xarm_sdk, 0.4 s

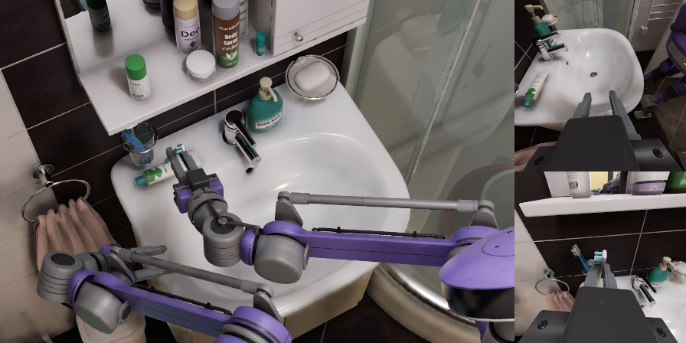R 560 194 1091, 95 -8 -32, -12 -98 -13, 10. L 444 287 930, 0 -80 -60, -100 0 0, 34. Camera -178 457 2480, 40 -24 -88, -48 -88 2
right.set_servo_cartesian([560.2, 193.7, 1091.4, -158.0, -70.1, -27.8])
right.set_gripper_position(108)
left.set_servo_cartesian([443.8, 287.4, 930.1, 179.9, -53.3, -90.0])
left.set_gripper_position(361)

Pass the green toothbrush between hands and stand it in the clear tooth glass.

right.set_servo_cartesian([613.6, 214.7, 1106.6, -175.9, -78.1, -13.5])
right.set_gripper_position(4)
left.set_servo_cartesian([443.9, 286.9, 930.3, 180.0, -53.2, -90.0])
